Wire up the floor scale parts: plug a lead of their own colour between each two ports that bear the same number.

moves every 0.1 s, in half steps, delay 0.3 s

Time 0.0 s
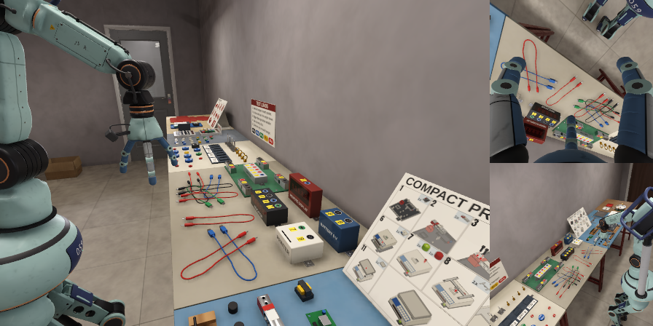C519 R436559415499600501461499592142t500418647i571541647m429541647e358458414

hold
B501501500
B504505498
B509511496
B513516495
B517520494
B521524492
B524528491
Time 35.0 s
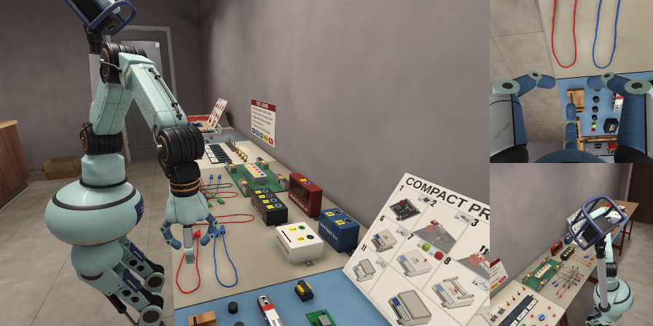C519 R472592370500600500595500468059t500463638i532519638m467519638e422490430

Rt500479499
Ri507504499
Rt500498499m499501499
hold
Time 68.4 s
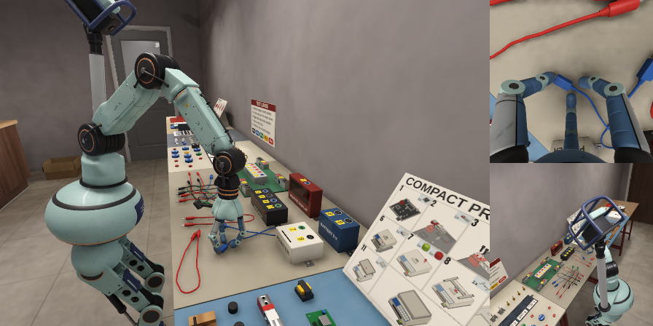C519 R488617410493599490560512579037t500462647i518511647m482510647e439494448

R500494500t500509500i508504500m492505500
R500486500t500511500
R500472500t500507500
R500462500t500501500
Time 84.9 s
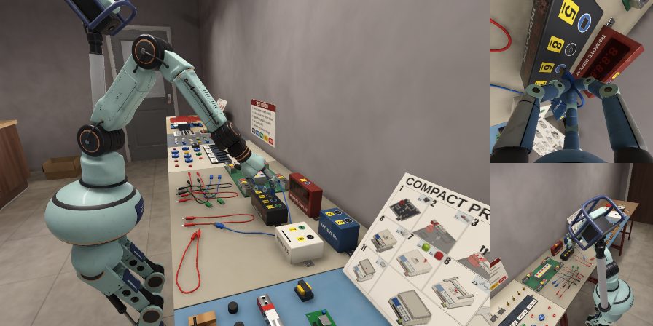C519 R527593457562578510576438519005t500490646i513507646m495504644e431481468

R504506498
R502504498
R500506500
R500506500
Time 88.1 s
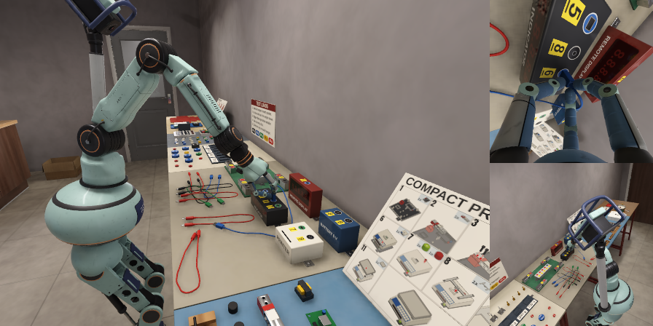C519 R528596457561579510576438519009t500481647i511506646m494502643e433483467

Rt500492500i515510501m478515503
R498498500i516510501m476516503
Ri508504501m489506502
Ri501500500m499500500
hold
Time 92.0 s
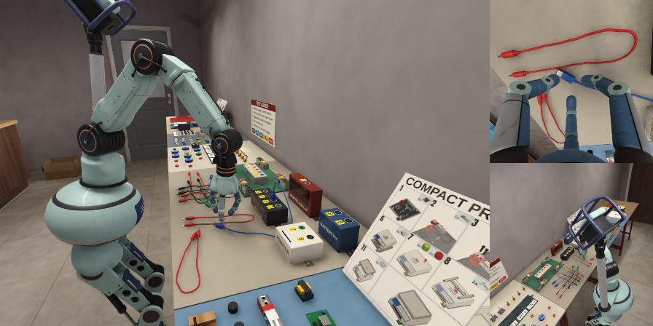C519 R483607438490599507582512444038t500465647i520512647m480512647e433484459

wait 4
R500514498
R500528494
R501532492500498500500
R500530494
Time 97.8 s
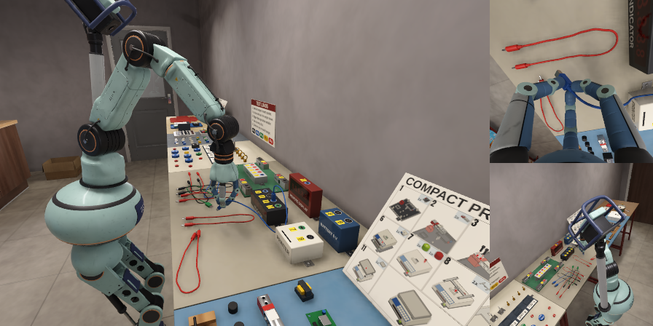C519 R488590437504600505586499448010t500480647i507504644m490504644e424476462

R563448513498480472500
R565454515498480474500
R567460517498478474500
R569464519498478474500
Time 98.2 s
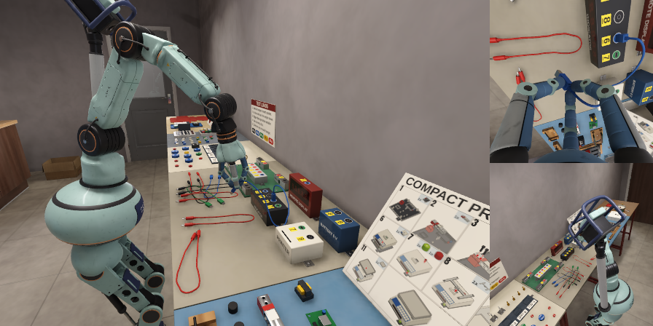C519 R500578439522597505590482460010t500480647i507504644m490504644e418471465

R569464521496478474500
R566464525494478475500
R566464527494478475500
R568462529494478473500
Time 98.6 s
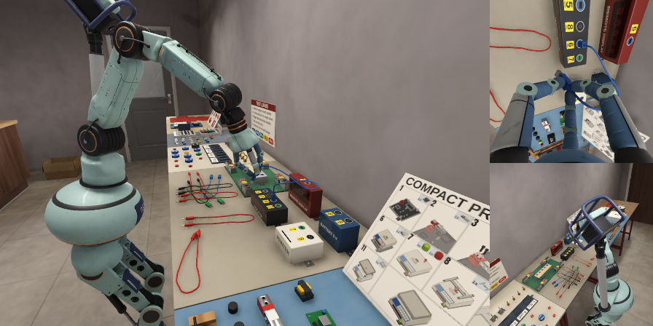C519 R515569443539592508590464475010t500480647i507504644m490504644e419472466

R566462531492478473500
R566460535490480475500
R567462539490480475500
R569466541490480475500
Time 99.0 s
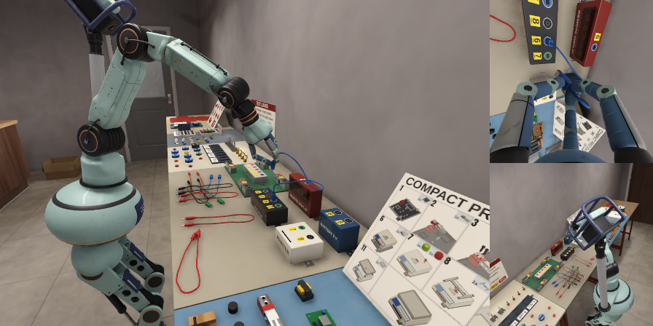C519 R531561450554583511584446493010t500480647i507504644m490504644e421473468

R573472545492480475500
R577486550492480477500
R575510550491482481500
R559546540495486492500
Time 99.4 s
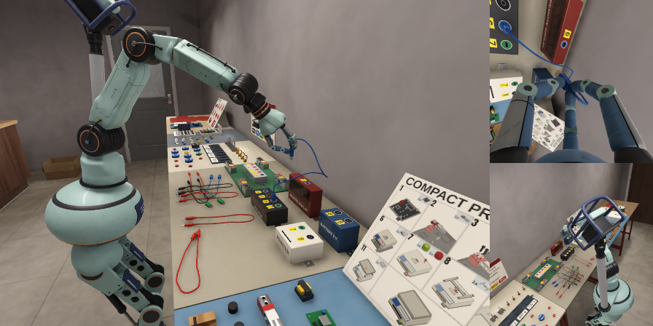C519 R546553459567573514572432509010t500480647i507504644m490504644e426476470

R538574529496490500500
R519568513500494502500
R506546504502498504500
R500522500
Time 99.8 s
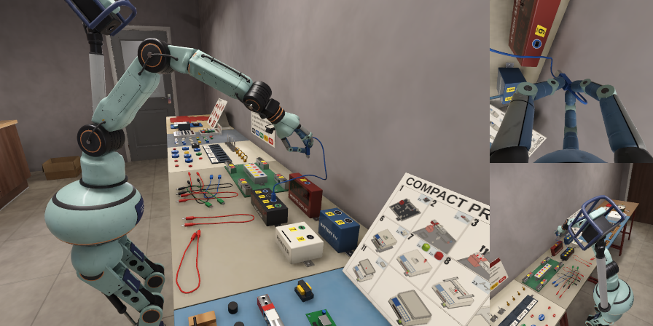C519 R559561468570569518566428521010t500480647i507504644m490504644e436485471

R500508500
hold
hold
hold
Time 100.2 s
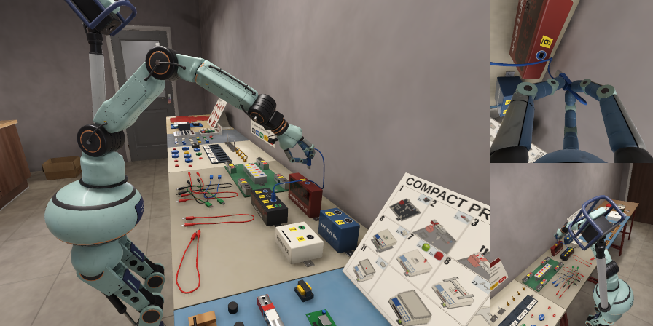C519 R560567469568570520567429521010t500480647i507504644m490504644e439488470

R498520502498500502500
R496540502496500504500
R494546502496498504500
R494542502496498504500
R496528500
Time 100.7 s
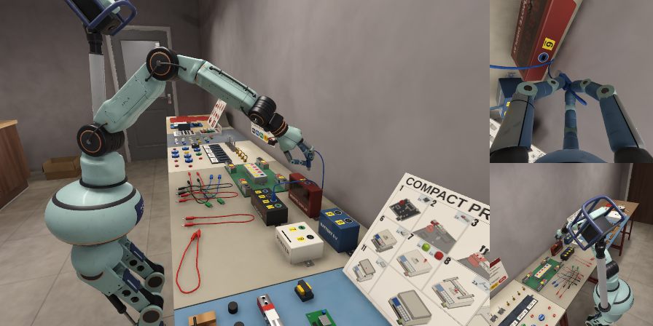C519 R560572469568571518568430522010t500480647i507504644m490504644e440489470

hold
hold
hold
hold
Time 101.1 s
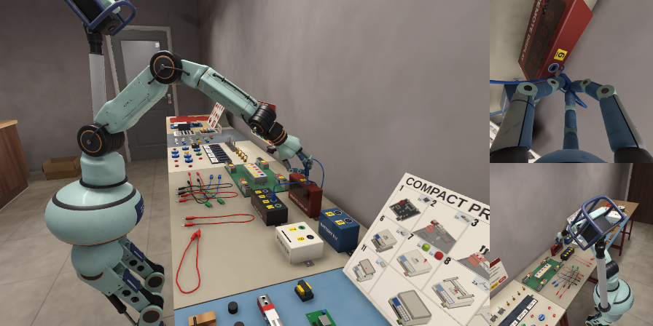C519 R559578469566573518569432524010t500480647i507504644m490504644e442491470

R502508500500498502500
R502514500500496504500
R504516498500498504500
R504512498
R504508500
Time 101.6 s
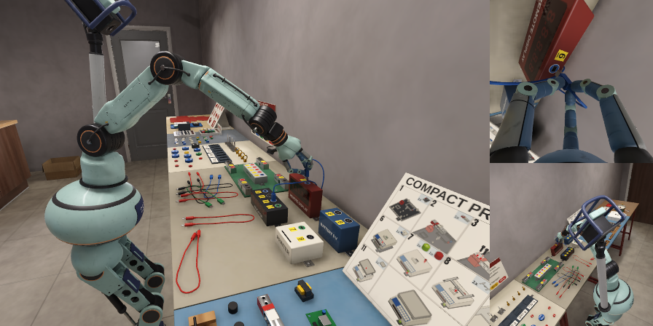C519 R559579469565574518570433525010t500480647i507504644m490504644e443492470

R504506498
R504508498
R504508498
R502506500
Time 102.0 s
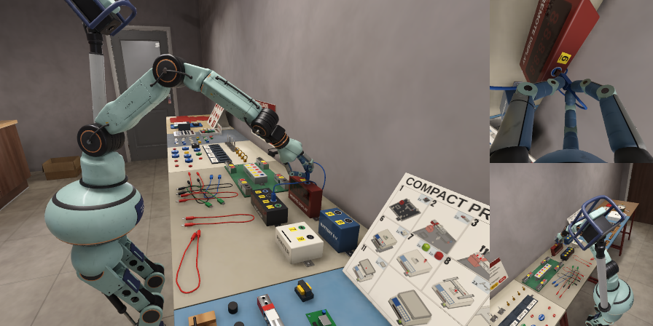C519 R560581469564574518570433525010t500480647i507504644m490504644e444494470

R500504500t500502500
R500506500t500503500
R500506500t500504500
hold
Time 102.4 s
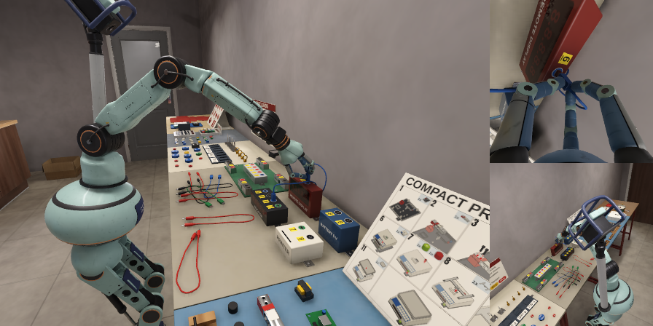C519 R560583469564574518570433525010t500480647i507504644m490504644e445495470

Rt500503499
Ri497497498m503497498
hold
Rt500498500
R500504502500500504500t500497500
R500506502500500506500t500497499
R500508502497500508500
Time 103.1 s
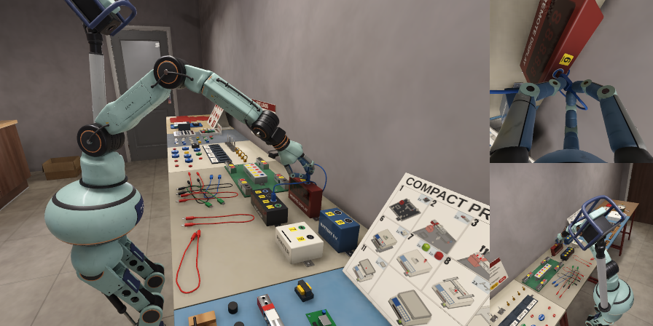C519 R560583469564574518570433525009t500482647i507506644m490505645e445495470

R500510502497500508500t500501500
R500512502
R500516502
R498520502
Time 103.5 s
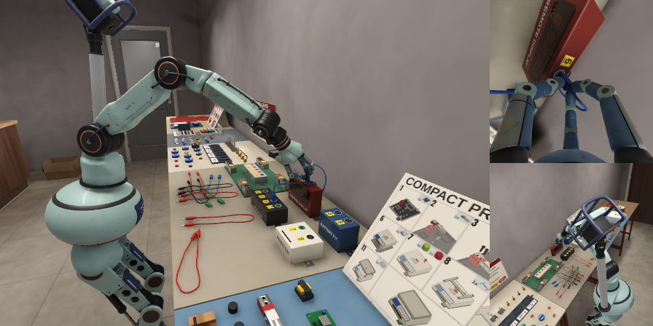C519 R560584469561577517573437526011t500479646i507504644m490505644e445496470

R498524500
R500526500
R500526502m503495498
R498524502
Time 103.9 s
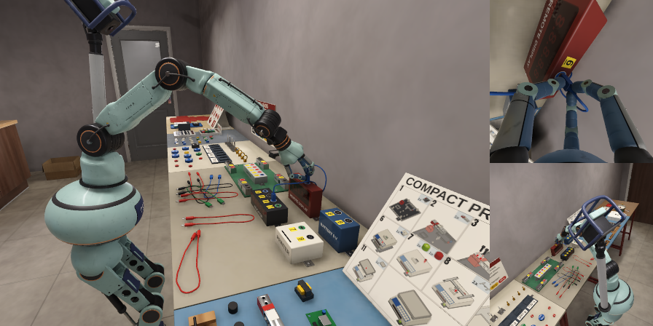C519 R560585469561577517573437526012t500480646i507507644m490507644e446496470

hold
hold
R502514504
R502506504
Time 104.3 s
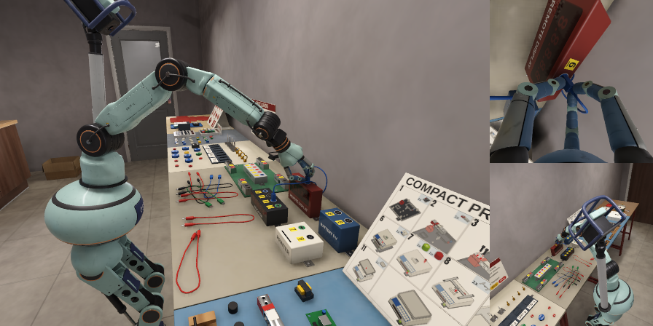C519 R560586469561577517573437526013t500480646i506509644m488509644e446497470

R502498504
R502494502
R500492502
R500492502i495498498m505498498
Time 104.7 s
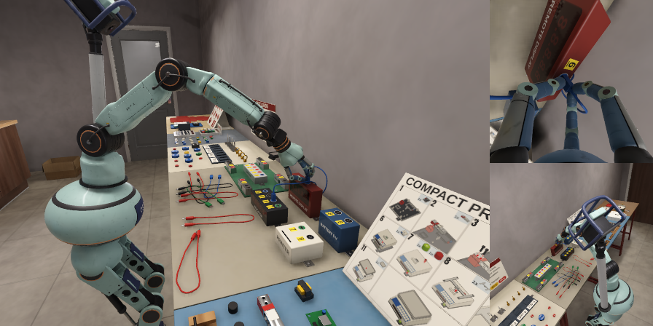C519 R560586469561578517573437526012t500480646i505507644m488507644e446497470

Ri493498497m506500498
Ri492498497
Rt500501500i492497496
hold
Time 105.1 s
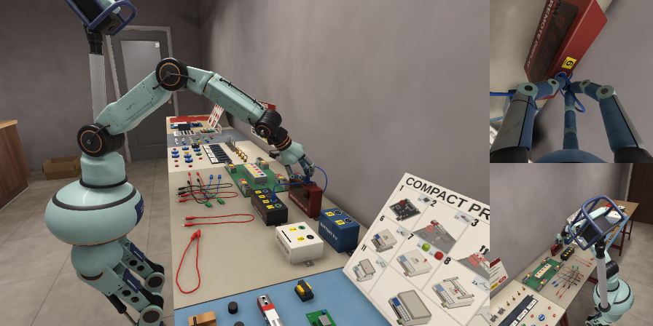C519 R560584469560578517574438526009t500480647i505503643m488504645e446496470

Rt500497500i511506503m492508502
Rt500495500i522512504m489510502
R500498500t500495500i523513503m489509502
R500498500t500498500i511506501m496503501
Ri501500500
R498498500i497498500m501499500
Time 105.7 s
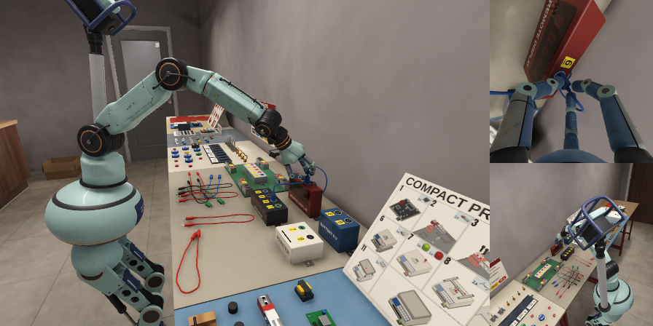C519 R560584469560578517574438526032t500476647i520512647m479513647e446496470

R496496500
R494490498
R494484498
R492472497
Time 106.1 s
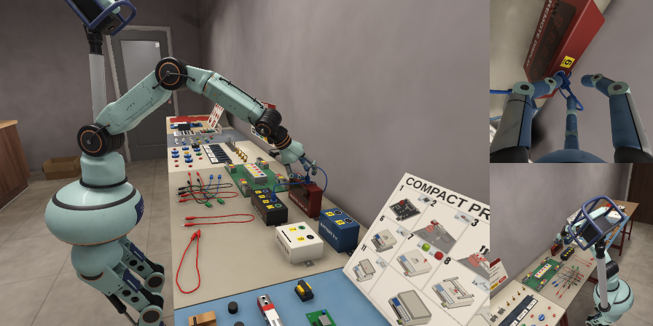C519 R560583469560578517574438526034t500475647i522512647m478513647e445496470

R492464497
R494476498
R498492500
hold
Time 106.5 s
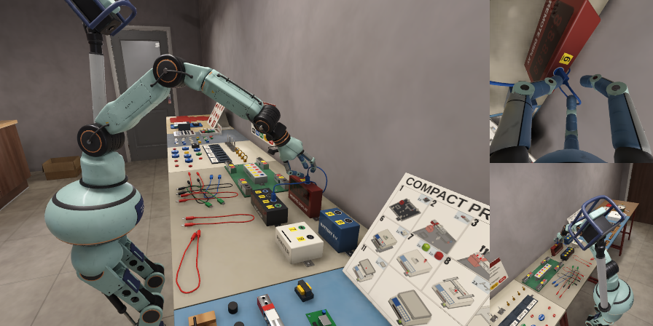C519 R558579469560578517574438526033t500475647i521512647m479513647e443492470

hold
hold
Rt500492503i507504503m494503503
Rt500473505i523513505m477513505
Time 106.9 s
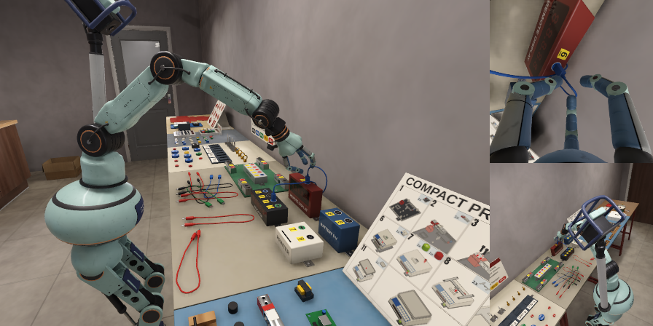C519 R558576469560578517574438526033t500475647i521512647m479513647e442492470

Rt500456502i539523502m461522502
Rt500457498i541524497m459524497
Rt500468495i529517495m471517495
hold
Rm495503498
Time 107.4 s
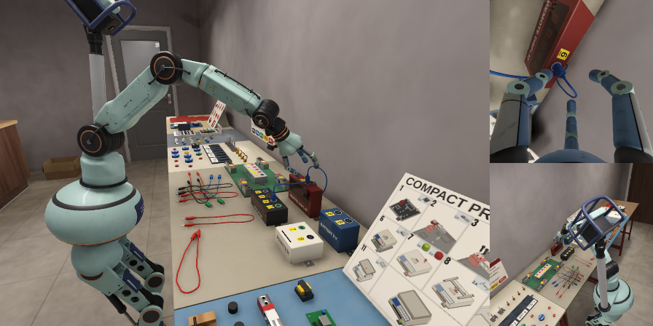C519 R558576469560578517574438526100t500441651i550529652m450529652e442492470

Rt500498499
R498498502t500506499i496497499m505497499
R485486511502500502500t500513499i490494499m510494499
R468476524502502504500t500512500
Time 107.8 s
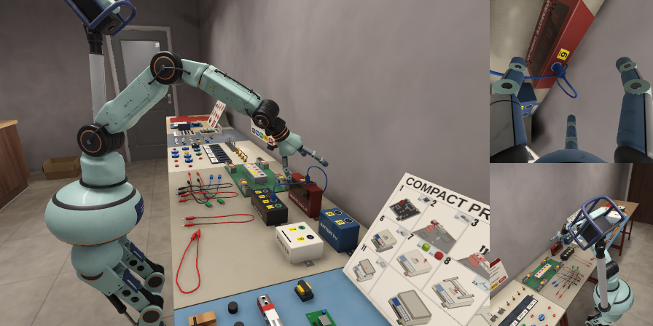C519 R558576469560578517574438526142t500418647i570541647m430541647e442492470

R442480546505504510500t500510500i490495500m509495499
R421492566509508521500t500506500i489494500m510494500
R413504572510512527500t500505500i489494500m510494500
R410514574508512529500t500505500i490494500m511494500
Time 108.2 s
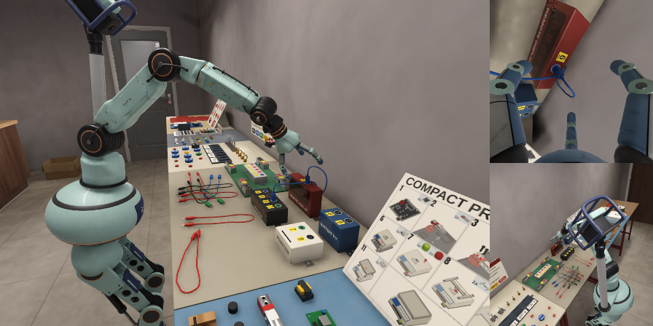C519 R553573472558579518576439524124t500430647i561535646m439535647e437486473

R412522574506512529500t500507500i490494500m510494500
R412526574504512528500t500508500i489494500m510494500
R413530572500514528500t500508500i490494498m510494498
R415534572498514528500t500509500i490494493m510494494
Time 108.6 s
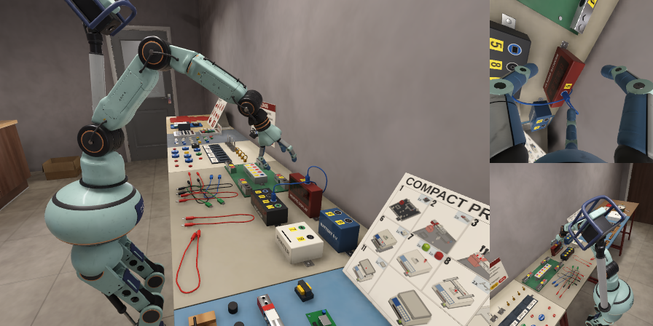C519 R533575488544588518587453514099t500438647i548528647m452528647e428478480

R417538572496510528500t500509500i490494489m510494490
R417540572494508526500t500509500i489494489m511494489
R419544570492508523500t500512494i490494493m510494492
R421550566488506521500t500512490i491495497m509495496
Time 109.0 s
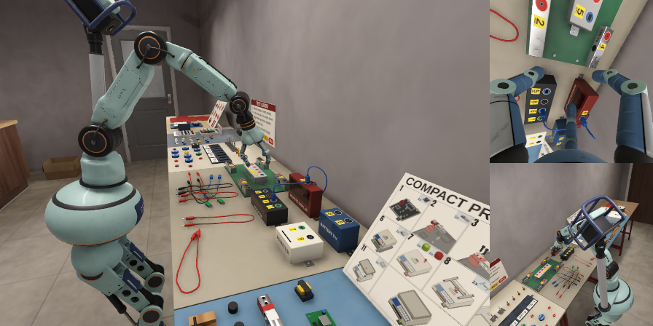C519 R513582504527595514596472505072t500448647i535520642m465520643e424475487

R425562563488502521500t500512487i492495498m508495498
R434568557488500521500t500511491i495497499m505497499
R455562537491498517500t500509496i495497500m505497500
R479546518495498510500t500506499i496498500m504498500
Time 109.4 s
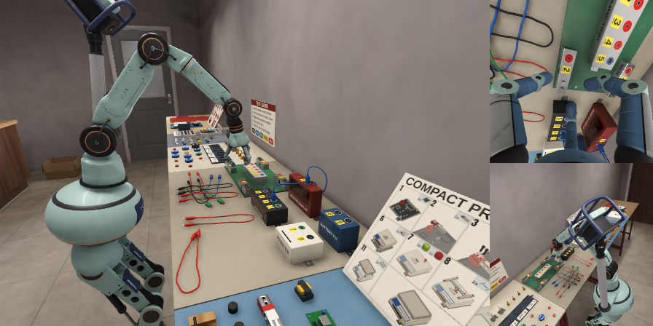C519 R495593518511599505599489501043t500464639i523513633m477513633e424477495

R492524505500498504500t500505500
Rt500504500
R500500500t500503499
Rt500506497i494496496m506496496
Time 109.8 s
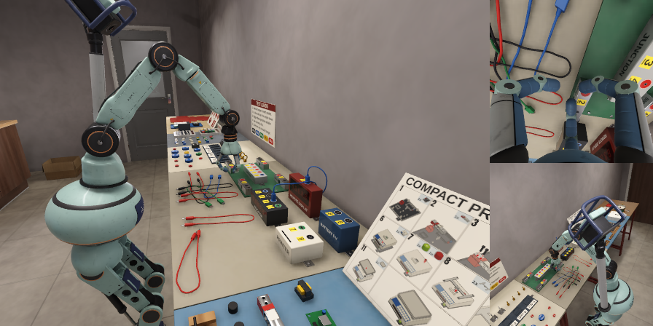C519 R486605525501600499600499502027t500474633i517510633m483510633e429482501

Rt500504500i500499500m501500500
Rt500504499i494497497m506497497
Rt500501502i503502502m498501502
Rt500500501
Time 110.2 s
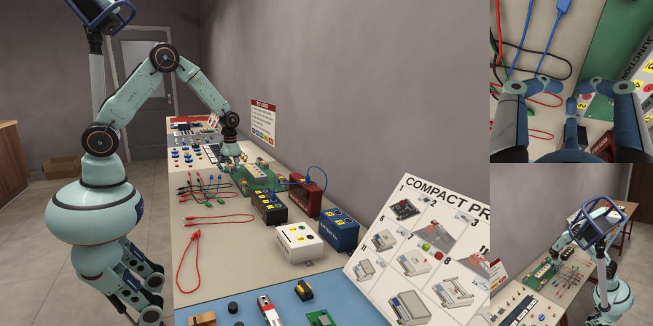C519 R486605525501600500600499503018t500480631i513508631m486508631e429482501

R500504500
R500524500500506500500
R502544500500512502500m499501500
R502554500500514502500
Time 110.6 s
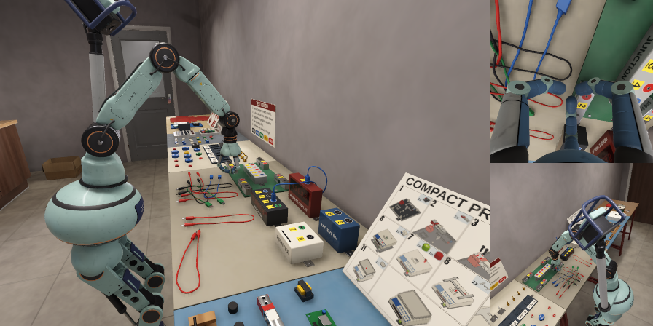C519 R486605525501600500600499503019t500482633i515509632m486508632e429482501

R502552500500512500500
R500542500500508498500
R500532500
R500522500
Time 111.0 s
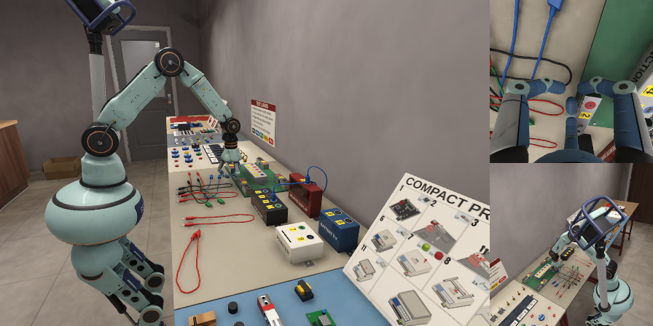C519 R486615525499600500600501495020t500481633i516509633m484509633e434488503

R500512500
R500508500
hold
R498506498
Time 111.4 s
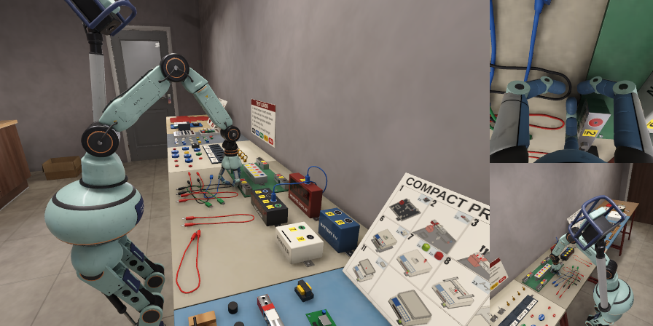C519 R487621525501600500600499492020t500481633i515509631m484509633e436490504

Ri502501503
R498506498500500502500t500505500i498499503m504497500
Ri498499502
Rt500505500i498499502m504497500
Rt500505500i498499502m505498500
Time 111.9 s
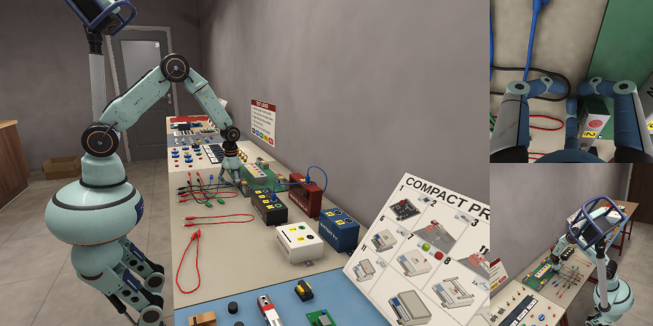C519 R487621525501600500600499492020t500482633i515509631m484509633e436490504

Rt500504500i498499502m505498500
Rt500504500i497499502m505497500
Rt500505500i497499502m504497500
Rt500505500i497499502m505497500
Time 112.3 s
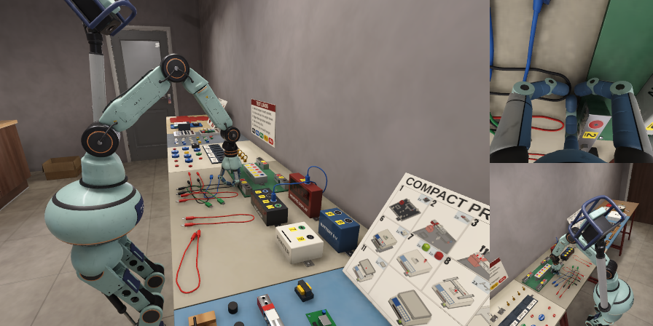C519 R486621525500600500600500492008t500489633i511506631m490506633e437490504

Rt500506499i497499501m505496499
Rt500506499i496498501m502498498
Rt500501499i495498500
Rt500504497i497498498m506496496
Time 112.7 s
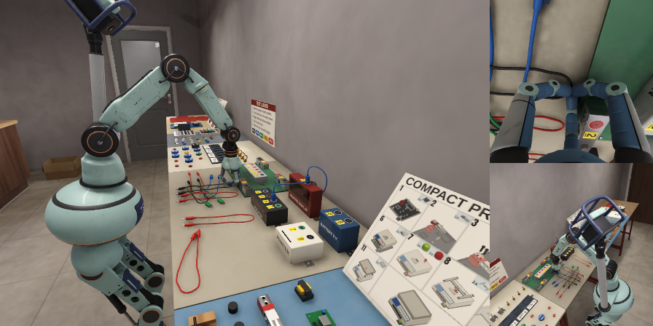C519 R486621525500600500600500492001t500493634i508504632m492505635e437490504

Rt500508493i491495493m511493491
Rt500513491i487493489m516490487
Rt500514490i485492487m517490485
hold
